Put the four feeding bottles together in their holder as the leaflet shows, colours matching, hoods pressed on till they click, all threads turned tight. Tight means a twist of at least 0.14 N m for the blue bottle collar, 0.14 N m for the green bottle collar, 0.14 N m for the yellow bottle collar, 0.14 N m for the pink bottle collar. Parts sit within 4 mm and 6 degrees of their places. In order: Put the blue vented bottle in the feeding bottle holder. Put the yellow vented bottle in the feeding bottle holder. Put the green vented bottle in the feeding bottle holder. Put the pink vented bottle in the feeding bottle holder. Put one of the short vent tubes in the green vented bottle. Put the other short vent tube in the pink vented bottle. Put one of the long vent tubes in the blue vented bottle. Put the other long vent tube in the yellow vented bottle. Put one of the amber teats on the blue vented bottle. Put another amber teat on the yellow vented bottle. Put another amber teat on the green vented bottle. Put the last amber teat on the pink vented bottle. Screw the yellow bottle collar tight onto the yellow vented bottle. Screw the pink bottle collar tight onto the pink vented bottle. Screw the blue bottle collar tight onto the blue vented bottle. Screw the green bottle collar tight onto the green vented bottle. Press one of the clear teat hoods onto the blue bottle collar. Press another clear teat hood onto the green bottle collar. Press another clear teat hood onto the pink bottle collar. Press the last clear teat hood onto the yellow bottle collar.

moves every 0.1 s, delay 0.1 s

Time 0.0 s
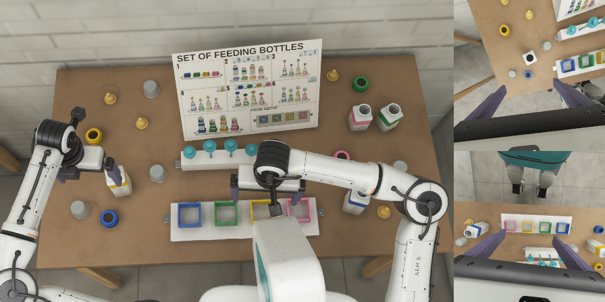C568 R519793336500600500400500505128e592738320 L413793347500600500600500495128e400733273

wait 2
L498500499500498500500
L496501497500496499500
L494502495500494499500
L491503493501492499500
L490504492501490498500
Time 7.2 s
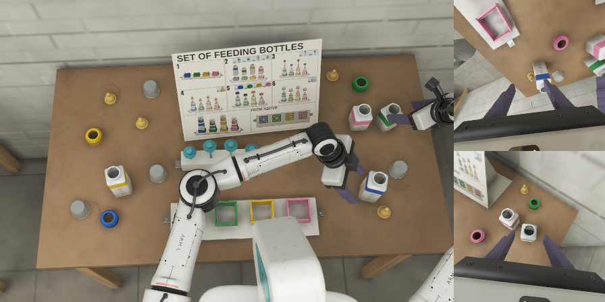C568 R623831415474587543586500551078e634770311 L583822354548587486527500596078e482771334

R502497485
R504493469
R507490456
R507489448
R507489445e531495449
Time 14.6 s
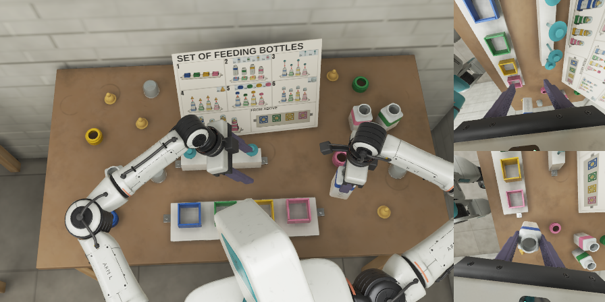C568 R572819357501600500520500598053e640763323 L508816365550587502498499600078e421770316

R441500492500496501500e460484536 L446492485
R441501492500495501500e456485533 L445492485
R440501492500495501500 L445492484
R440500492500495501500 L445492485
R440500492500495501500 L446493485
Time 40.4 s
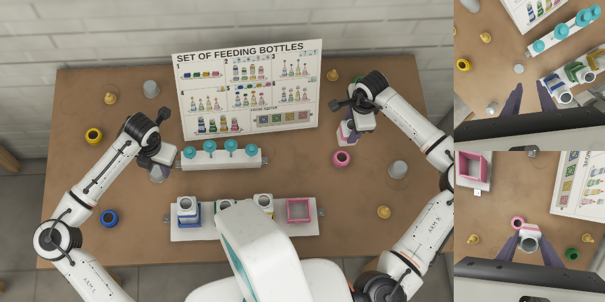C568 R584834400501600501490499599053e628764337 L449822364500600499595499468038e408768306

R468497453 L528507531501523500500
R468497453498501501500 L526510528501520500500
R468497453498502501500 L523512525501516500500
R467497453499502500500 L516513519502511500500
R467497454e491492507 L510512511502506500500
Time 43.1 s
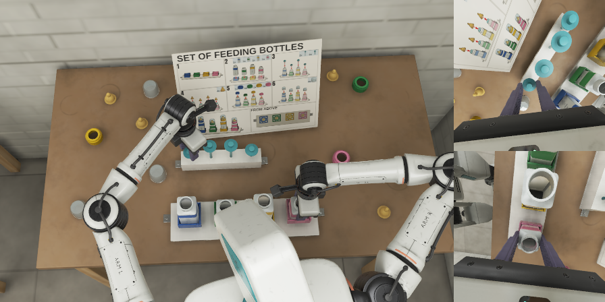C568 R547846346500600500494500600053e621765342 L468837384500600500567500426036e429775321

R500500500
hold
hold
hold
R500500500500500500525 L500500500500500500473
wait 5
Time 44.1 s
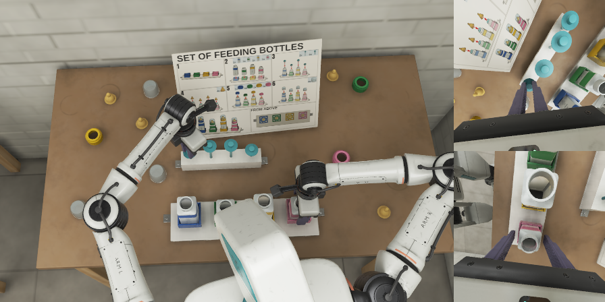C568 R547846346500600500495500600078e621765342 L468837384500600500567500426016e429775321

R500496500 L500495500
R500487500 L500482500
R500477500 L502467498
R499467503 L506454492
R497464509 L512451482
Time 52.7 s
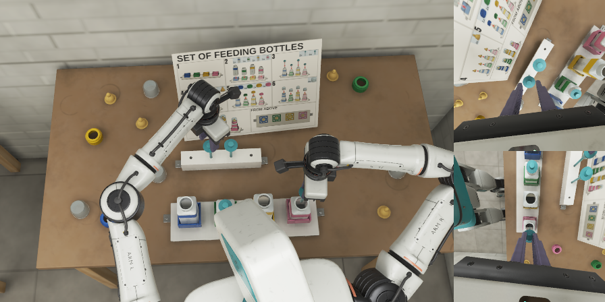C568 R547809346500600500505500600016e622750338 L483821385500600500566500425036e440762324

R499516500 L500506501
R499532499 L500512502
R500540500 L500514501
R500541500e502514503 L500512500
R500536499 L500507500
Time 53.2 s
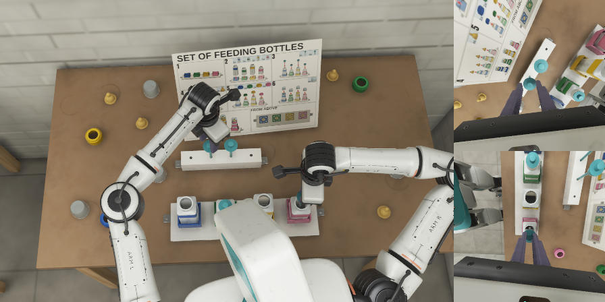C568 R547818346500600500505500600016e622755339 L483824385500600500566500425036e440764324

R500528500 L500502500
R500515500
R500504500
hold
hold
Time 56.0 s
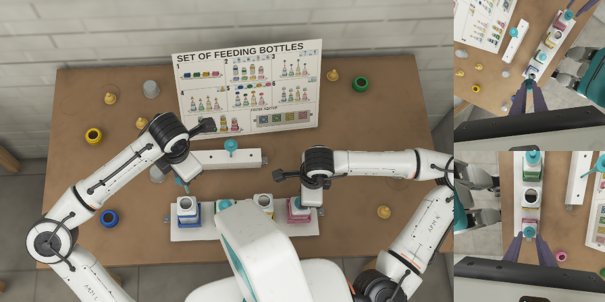C568 R547824345500600500505500600036e622756339 L469785345500600501566501425015e413737298

L498508496
L500502499
hold
hold
hold
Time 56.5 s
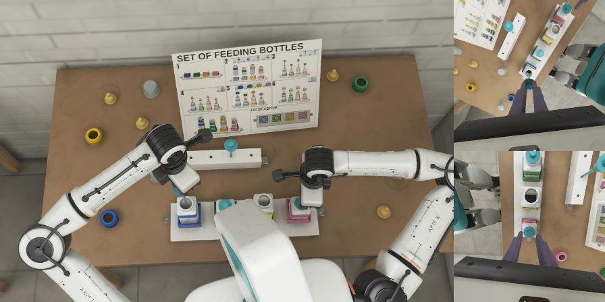C568 R547824346500600500505500600036e622756340 L468789341500600500566500425015e411739297

L500516501
L500533502
L500541501
L500542500500499500500e494515503
L500543500e494515503
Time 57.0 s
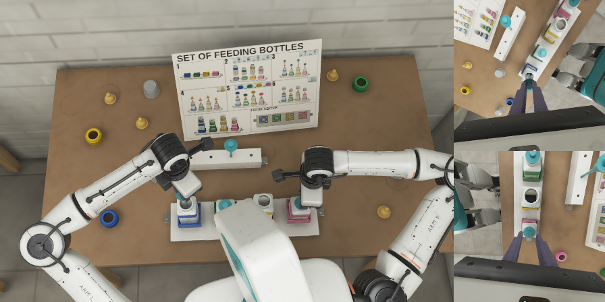C568 R547824346500600500505500600036e622756340 L468801342500600500566500425015e409744299

L501542500e495517504
L500536500e496515503
L500528500
L500515499
L500504500
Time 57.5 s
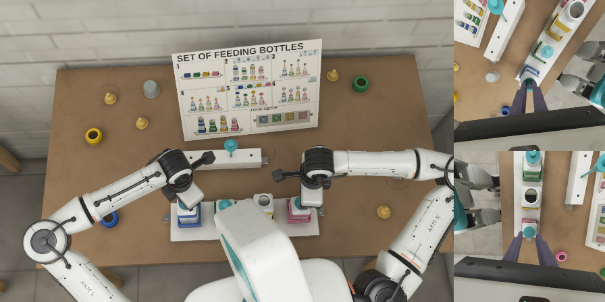C568 R547824346500600500505500600036e622756340 L469823342500600499567500426015e406752301

L500500500
hold
L500500500500500500521
hold
hold
hold
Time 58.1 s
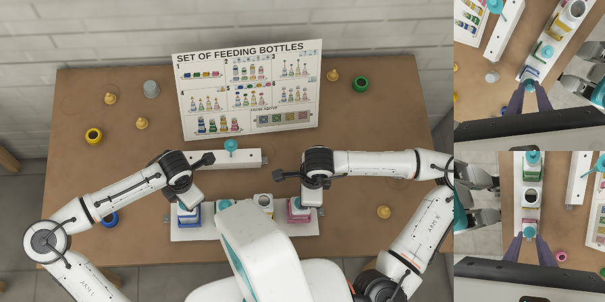C568 R547824346500600500505500600036e622756340 L469823342500600500567500426036e406753301

R499500501 L500497500
R492498507 L498482502
R484497514 L495469507501500499518
R476496519 L486474524503497497500
R470495524 L477488540505493494500e492504493
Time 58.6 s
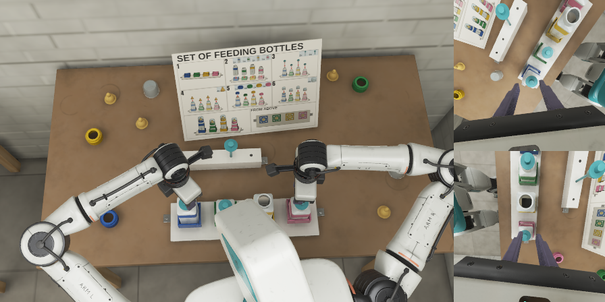C568 R542823350500600500505500600036e618755342 L467814345501600501567500426054e406750299

R468495527 L472507548508491492500e488512492
R467495527 L471521549510490491500e486518491
R467495527 L472527549512489491500
R468495527 L472529550513488491500
R468495527e465495507 L471529550514487491500
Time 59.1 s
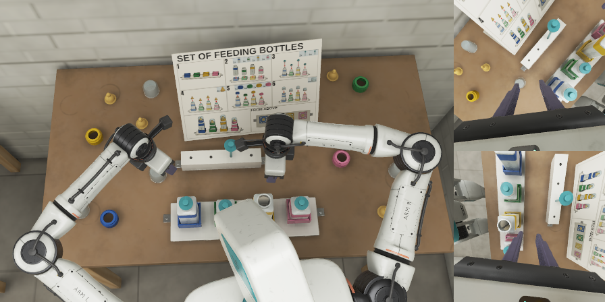C568 R524820364500600499505501600036e600753350 L452821371515597519580499440054e400758296

R468495528 L471528550515487492500
R467495528 L471528550515488493500
R468496527 L471528550514489493500e500522503
R469499526 L471528549514489494500e503521506
R472502524 L472526546513490496500e507522510
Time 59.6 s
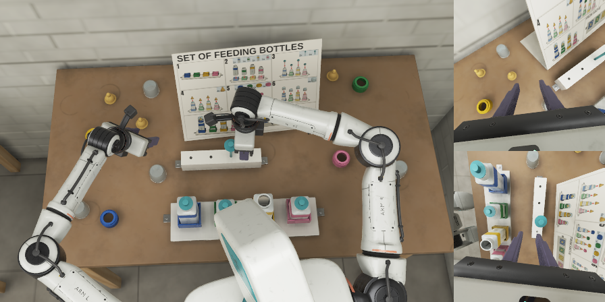C568 R506818379500600499506501600036e578753353 L435837399521586547592499460054e398771295

R481507517 L477522538509493497500
R489510511 L483516528506496499500
R495506506 L492509515504498500500
hold
R500500500
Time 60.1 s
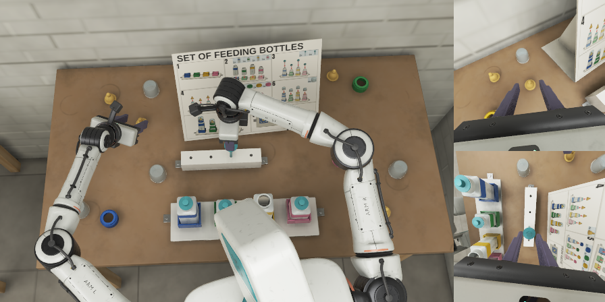C568 R498821386500600499505501600036e565756353 L425846414520579558595500468054e402781301

hold
hold
hold
R501506500
R501512500
R500515500
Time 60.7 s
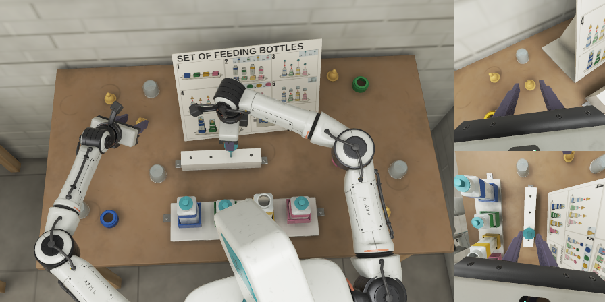C568 R498822386500600500505500600036e566756353 L426846414519579559595500468054e402781300

R500512500
R500507500
hold
hold
hold
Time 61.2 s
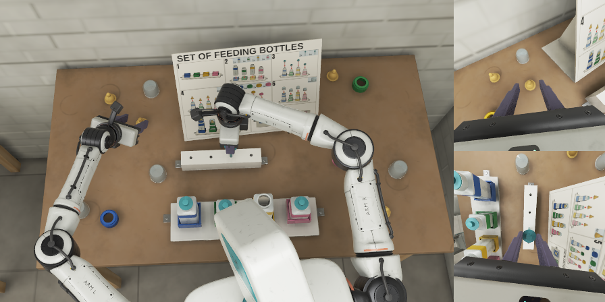C568 R498827386500600500505500600036e566759354 L426846414519579559595500468054e402781300

R500500500500500500473
hold
hold
hold
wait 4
R500493500
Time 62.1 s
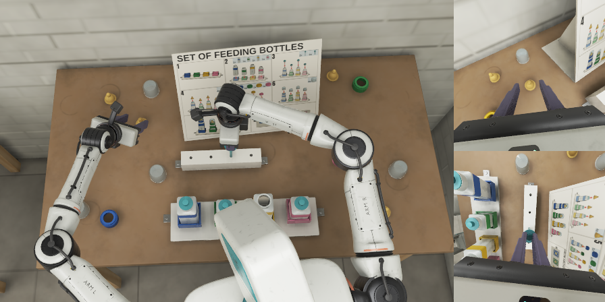C568 R498827386500600500505500600015e566759354 L426846414519579559595500468054e402781301

R500482500
R501469497
R504457492
R509454482
R516459471
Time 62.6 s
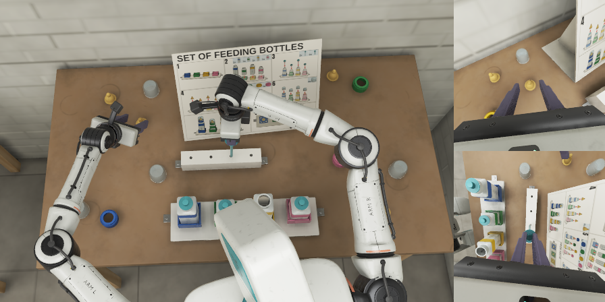C568 R499814385500600500505500600015e567752352 L426846414519579559595500468054e402781301

R520465464
R522468460
R523470458
R522471458e525481489
R523474457
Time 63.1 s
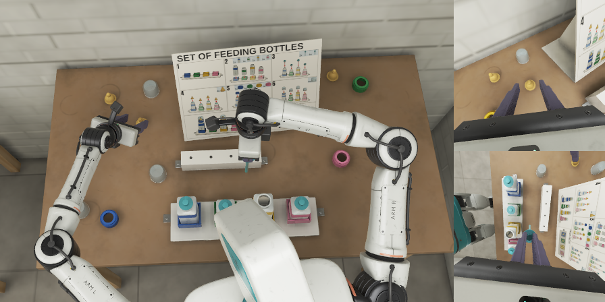C568 R511792363499600501505499600015e582741349 L426846414520579559595500468054e402781300

R523478456
R520491463
R513508476
R506514488
R502508496
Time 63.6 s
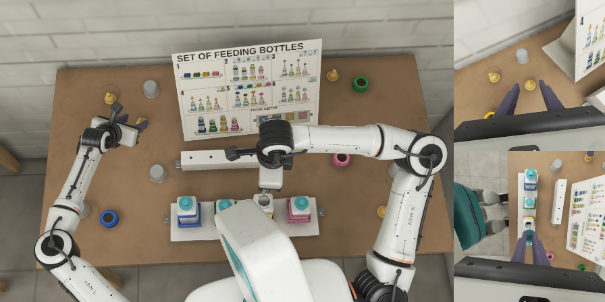C568 R520787345499600501505499600015e594736344 L426846413519579559595500468054e402781300

hold
hold
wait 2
R500516501 L501507504
R500533502 L502515508
R500541502e503514506 L504520509
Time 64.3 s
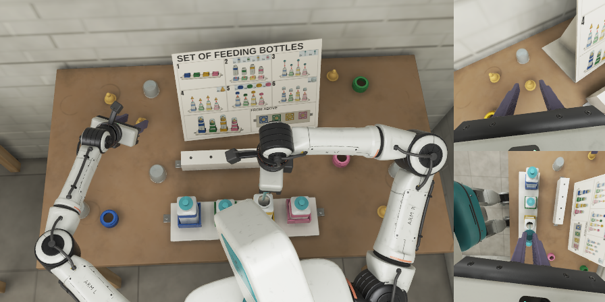C568 R521789344500600500505500600015e595738345 L426846414519579559595500469054e403782301

R500543501 L503520509
R500543500 L502518508500500500500
R500542500 L502516507
R500536500 L501509504
R500528499 L501503501
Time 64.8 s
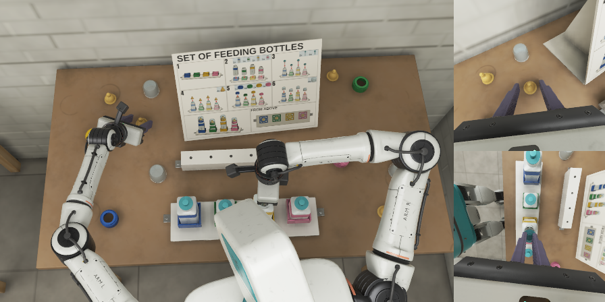C568 R521815344500600500505500600015e596747349 L427857419520579558595500468054e409788306

R500515499
R500504500 L500500500
hold
hold
R500500500500500500521 L500500500500500500464
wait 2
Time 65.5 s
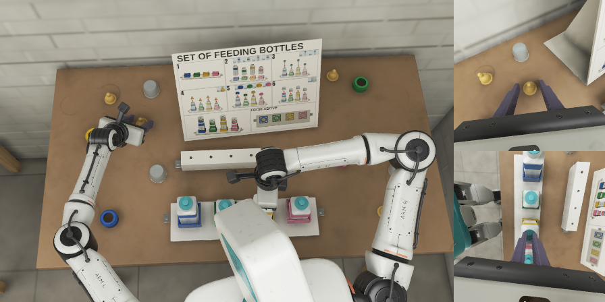C568 R521823344500600500505500600015e596751350 L427858419520579558595500468054e410788307

hold
hold
hold
R500498501 L500498500
R505485504500501500500 L501491499500500500492
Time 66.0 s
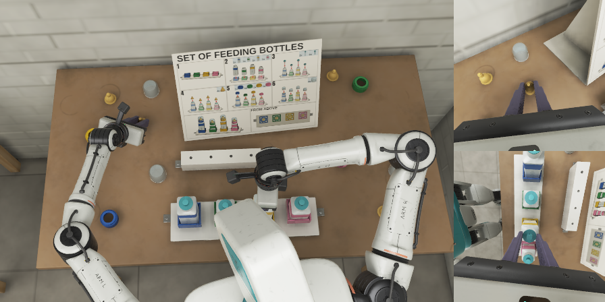C568 R521823344500600500505500600036e596751350 L427858419520579558595500468023e410788307

R512473508501502501518 L502482496e492486495
R528478517501505504500e537496486 L507474486500502500504
R542491526500508506500e554508481 L514471476500504500500
R548503530501510507500e558518476 L518473468499505500500
R549511530502511508500e554525472 L520475464499507500500
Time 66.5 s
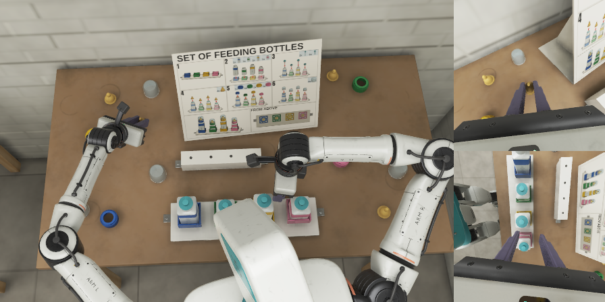C568 R532814352494600501513500599054e611750344 L430847413521578558594500466021e403780301

R548513531502512508500e552525467 L521477463500508499500
R547513532503513509500 L522477462500508499500
R546513533504514509500 L522478462499509500500
R546513534504515509500 L521478462499509500500
R542513539505515510500 L521478462499509499500
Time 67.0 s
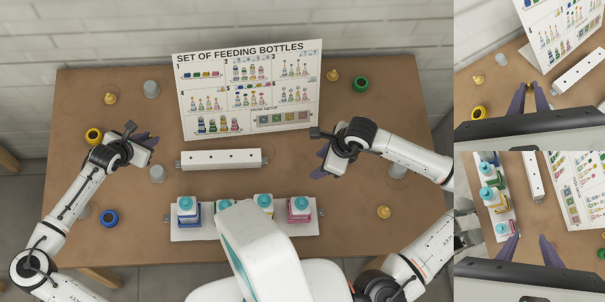C568 R557820368479598507534500594054e639764326 L441835395527578556589501455021e393773287

R537513545506515510500 L522478462499510499500
R530513551507516509500 L522478462499510500500
R523513556507516508500 L522479462499510500500e493491481
R514513559508515508500 L521478462500509500500
R507512561508515508500e490500516 L521478461500509500500
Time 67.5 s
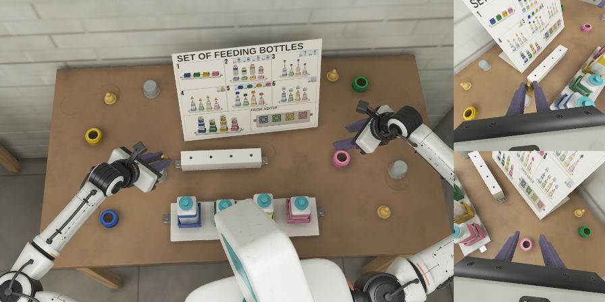C568 R577828392466591525560500580054e646771316 L453823374536579550580500441021e388769275

R504511562509515508500e486498522 L522479461499509500500
R503510563509514507500e483502525 L522481461499508499500
R503511563509513506500 L521487462499507499500
R502511562509513505500 L520495464499506500500
R502513561508512504500 L514506476500504500500
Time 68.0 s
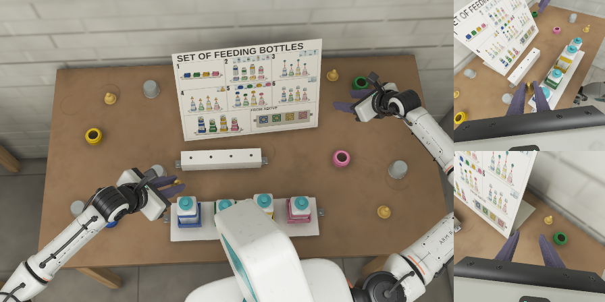C568 R582835426463580547579500561054e637773328 L464812352543579544571501429021e385767266

R502516557507510504500 L507514488500503500500
R500518544506507503500 L503511495
R499518528504505501500
R498510514
R497503505
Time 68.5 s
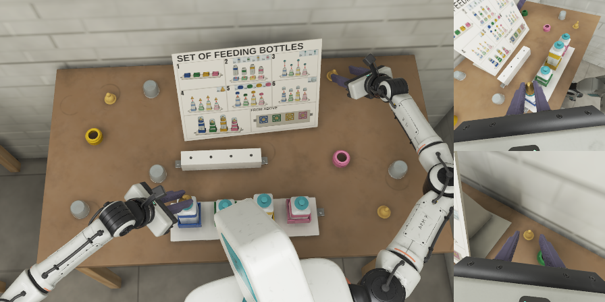C568 R585844455468572562589500546054e623781342 L470815343546579541567500425021e384768263

hold
hold
hold
hold
hold
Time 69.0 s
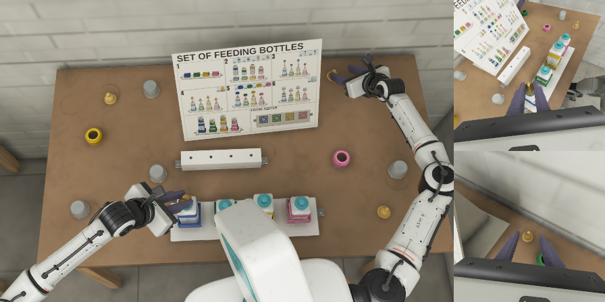C568 R584845457469571563589499545054e621781343 L469815343546579541567500425021e384768263

R496508503 L500506500
R493515506 L499510500500500500510
R493519509 L499508500500500500509
R495519511
R496519510 L500501500
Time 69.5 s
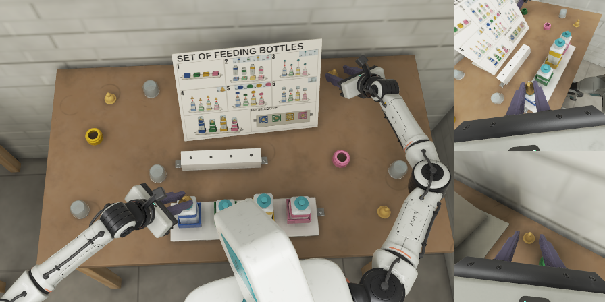C568 R582852460469571563589500545054e617785345 L469818343546579541566501425030e384769263

R496516508
R497509505 L500501500
hold
L500502500
L500503500
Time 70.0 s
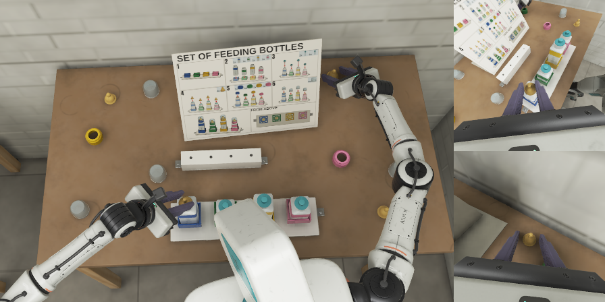C568 R580857463469571563589500545054e609790348 L469818343546579541567501425030e384770263

L500504500
L500503500
L500502500
hold
hold
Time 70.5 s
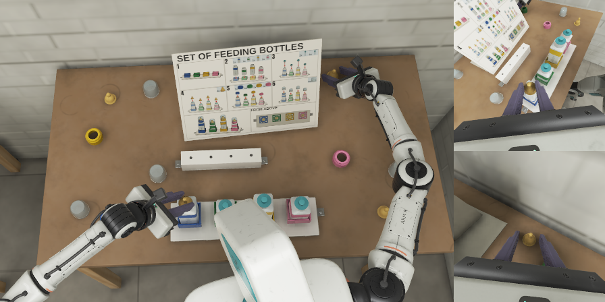C568 R580857463469571563589499545054e609790348 L469820343546579541567500425030e384770263

hold
R500500500500500501464 L500499500500500500524
hold
L500500500
hold
hold
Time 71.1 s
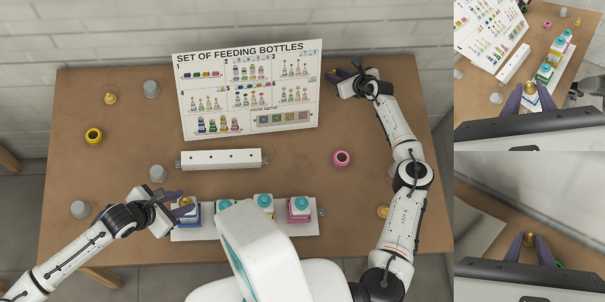C568 R580857463468571563589500545028e609790348 L469820343546579541567500425049e384770263

hold
R501494498 L500496500
R502482494 L500490500
R504474483500500500493 L500484500
R506476468 L500481500
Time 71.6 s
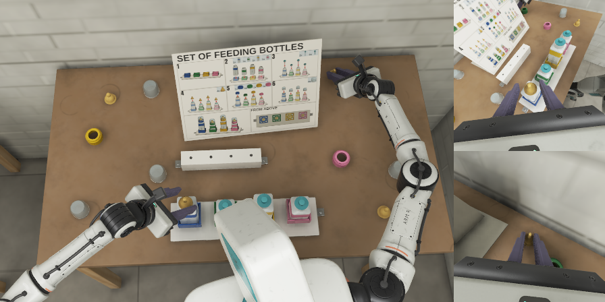C568 R580855462468571563589500545022e613788347 L469819343546579541567500425054e384770263

R508480457e546471469 L501480500
R509482449e545477463 L501480500
R510483444e543486458 L500481500499500499500
R511484442e539493454 L500484500
R511485442e534497452 L500488500
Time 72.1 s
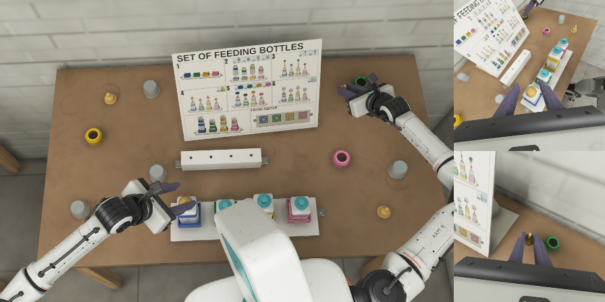C568 R585842438469570564590500544021e637775329 L469807343546579541567500425054e385766264

R511485443
R511485443499499500505 L500499500
R511485443
R510486447e514508447
R508488457e509510455 Le500497498
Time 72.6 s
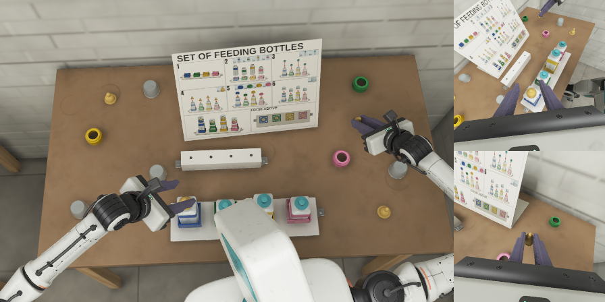C568 R592833406468570564590500545021e652775300 L469804343546579540566499425054e385765264

R506492469
R503496485
R501500496
R501501500500500500500
hold
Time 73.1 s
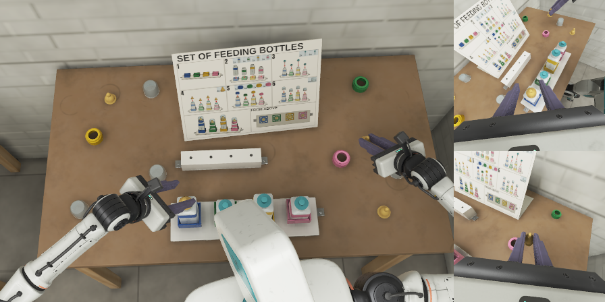C568 R594829392468570563589500545021e655778285 L469804343546579540567499425054e385764264

hold
hold
B500500499
B500500492
B500500479
L501500500 B500500466
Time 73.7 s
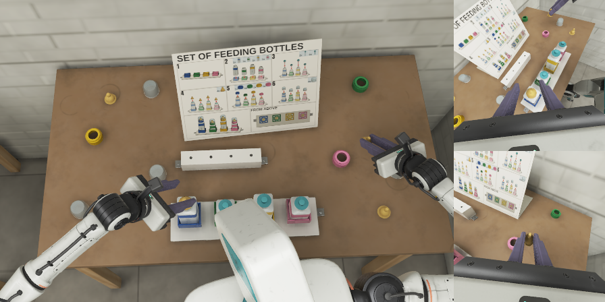C568 R596830391469570564590500544021e655778284 L470804343547579540566499425054e385764265

R501500500 B500500454
R501500499 L501500500 B500500443
B500500435
B500500431
R501500500 B500500429
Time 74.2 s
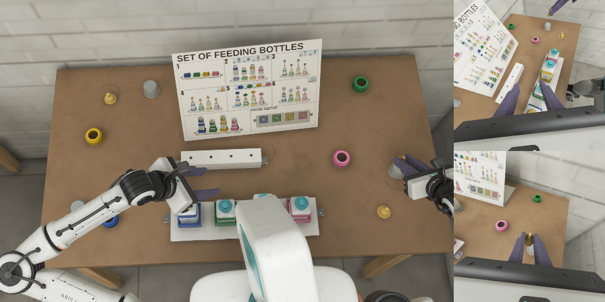C568 R621830374481570569597500526021e659778257 L489804351553579530550499414054e390764291

B500500428
R500500500 B500500431
B500500437
B500500445
B500500454
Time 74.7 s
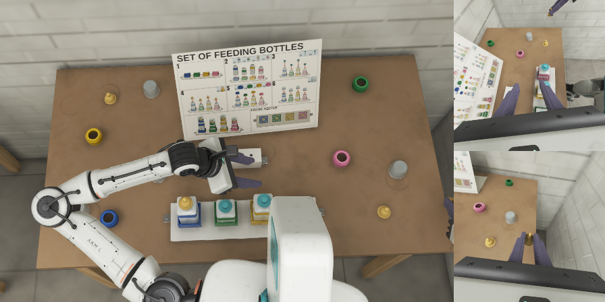C568 R650830343500570571600500500021e655778221 L516804357559579515525499403054e405764325

R499500501 B500500466
B500500480
B500500493
R499500501 L499500500
hold
